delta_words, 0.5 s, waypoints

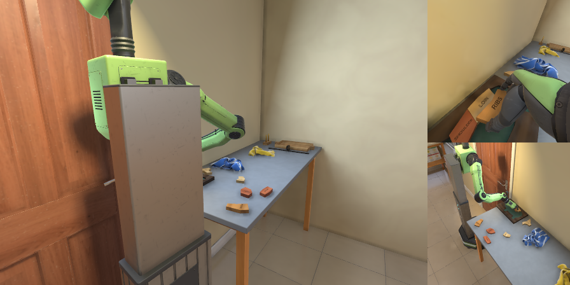R -176 462 1237, -39 91 14, 35 0 94, 54, tips 15 0 125, 15 94 126, 6 45 63, -10 43 56. Base. Camera 1420, 0 23 97, 100 2 0

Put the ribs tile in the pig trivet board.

R right 7 down 17 near 1 tipnear 1 tipright 2 close 15t501521500i501480501m500500500r500499501 B500500500
